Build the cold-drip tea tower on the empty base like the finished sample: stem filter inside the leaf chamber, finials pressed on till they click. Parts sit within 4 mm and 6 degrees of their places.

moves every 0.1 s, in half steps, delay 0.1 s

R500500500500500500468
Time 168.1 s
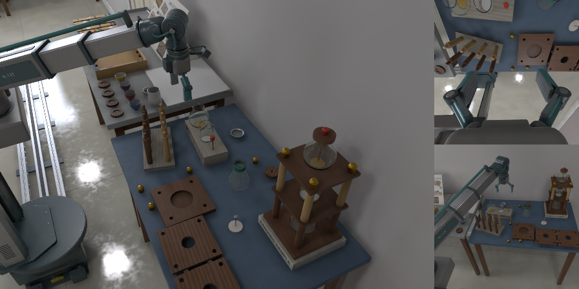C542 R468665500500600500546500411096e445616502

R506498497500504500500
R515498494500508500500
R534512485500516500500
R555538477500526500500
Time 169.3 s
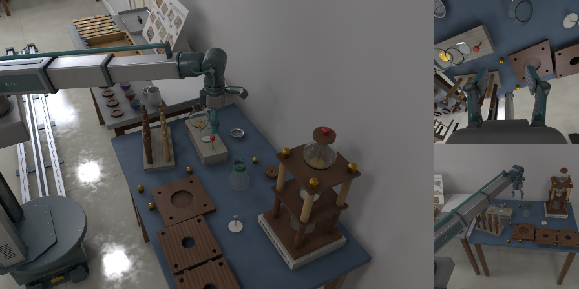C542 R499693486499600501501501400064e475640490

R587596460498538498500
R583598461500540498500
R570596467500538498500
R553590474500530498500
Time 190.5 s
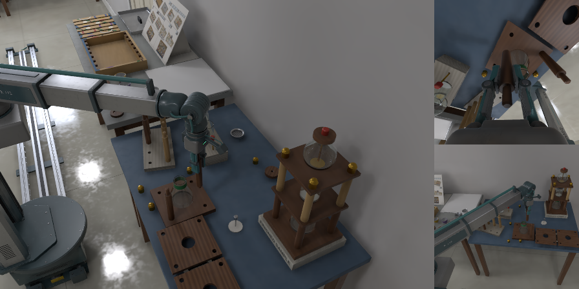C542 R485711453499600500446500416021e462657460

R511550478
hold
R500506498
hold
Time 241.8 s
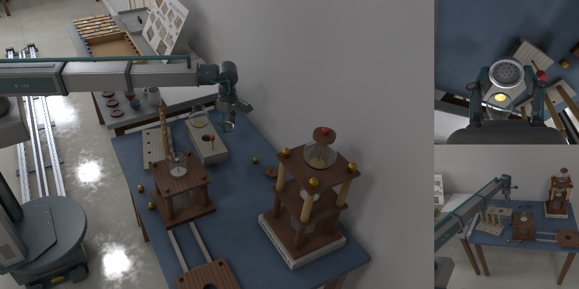C542 R505716519500600500443500418058e478659517

R436430401
R434432401
R434436397
R432438397
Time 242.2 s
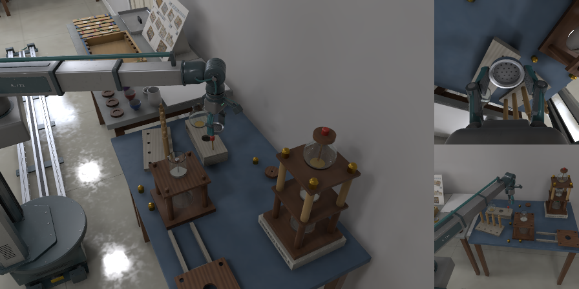C542 R494704502500600500443500418058e467648502

R431442395
R431446395
R431450391
R432456389
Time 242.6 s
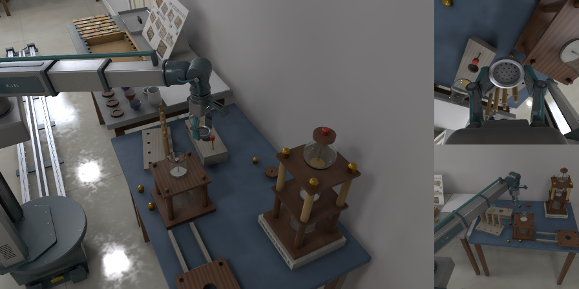C542 R482695484500600500443500418058e456640486

R432464389
R434472389
R442488402
R458504422500500500500
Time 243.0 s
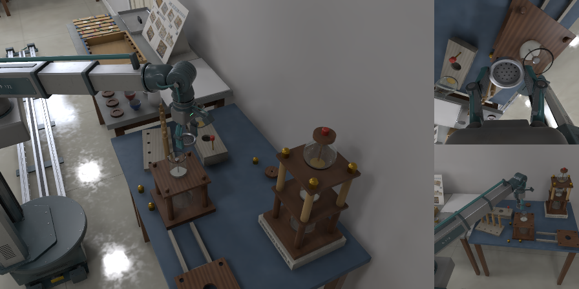C542 R471689465500600500443500418058e446636470

R472512450
R486512476
R495506491
hold
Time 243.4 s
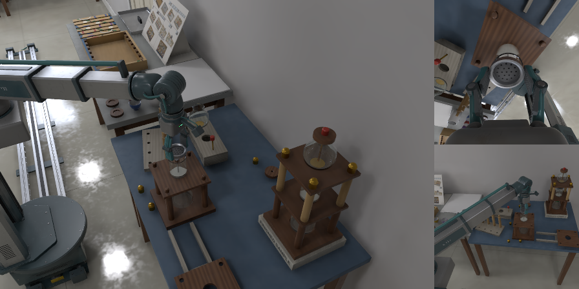C542 R466690456500600500443501418058e443637464

hold
R500508500
R500516502
R498524502
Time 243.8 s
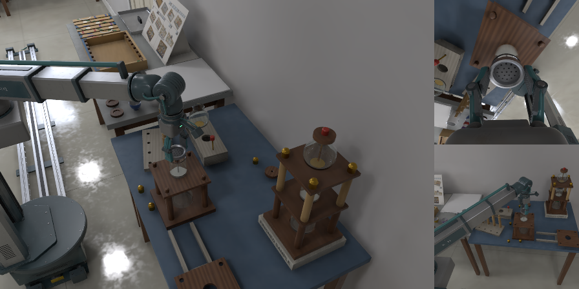C542 R466691456500600500443500418058e443638464

R498526502
R498518500
hold
hold
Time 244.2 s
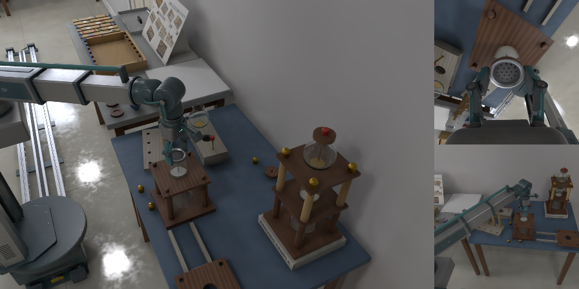C542 R466695456500600500443500418058e442641465

R502502500500500500512
hold
hold
R500500500
R498496500
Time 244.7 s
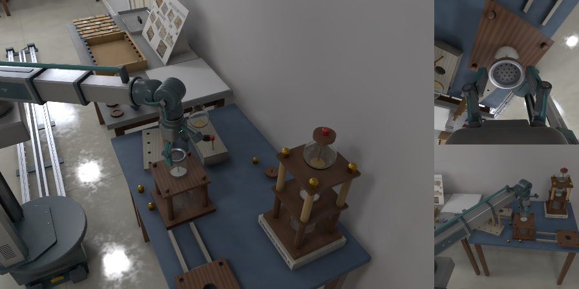C542 R466695456500600500443500418070e443641465

R498476502
R495458509
R490456530
R480468554
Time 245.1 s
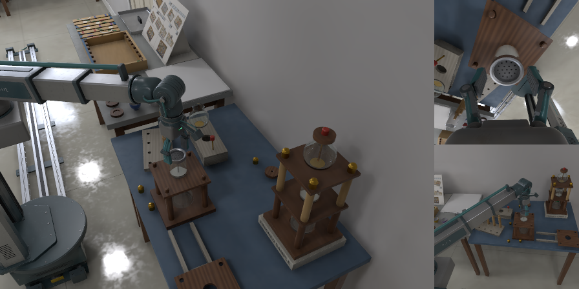C542 R466691457500600500443500418070e442637466

R472486581
R465498601
R463510613
R463520615
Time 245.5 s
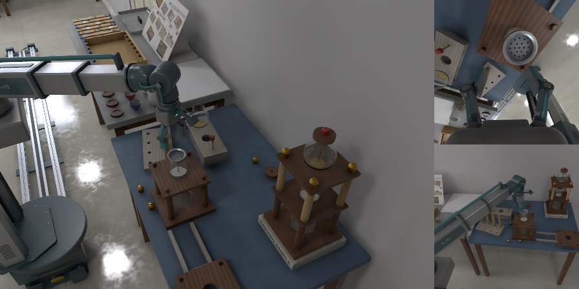C542 R461688471500600500443500418070e436636480

R463528615
R463536615
R462544611
R466554604
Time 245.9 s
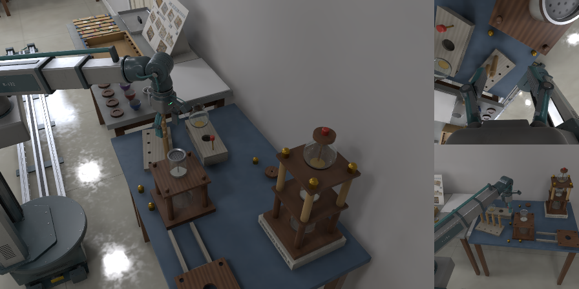C542 R455693490500600500443500418070e429641497

R470562583
R477566562
R487572534
R492580515
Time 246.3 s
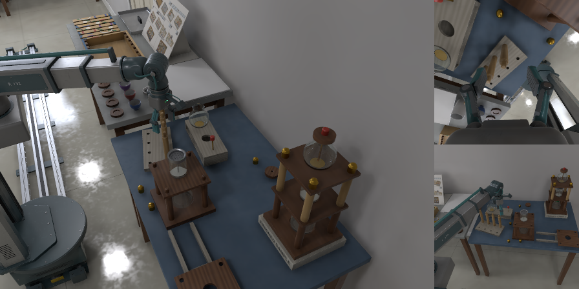C542 R450703504500600500443500418070e425651507

R499588504
R500590500
R500580500
R500564500
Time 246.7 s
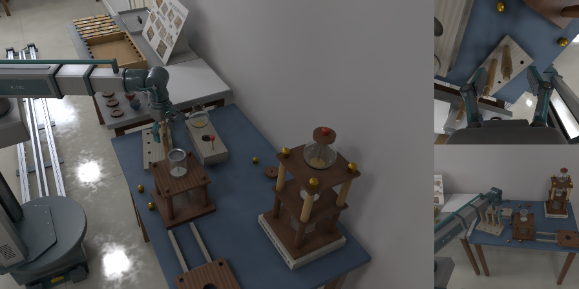C542 R449718505500600500443500418070e424663507

R500538500
hold
R500504500
hold
